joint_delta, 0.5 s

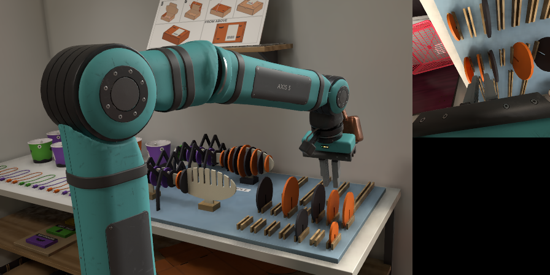R joints 12 -6 109 4 63 -15, 633 -105 125, 26 1 -97, -3 100 0, 13. Camera -346 -433 475, 80 56 -22, 56 -83 -6

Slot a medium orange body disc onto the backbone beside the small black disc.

R498501504497495503500
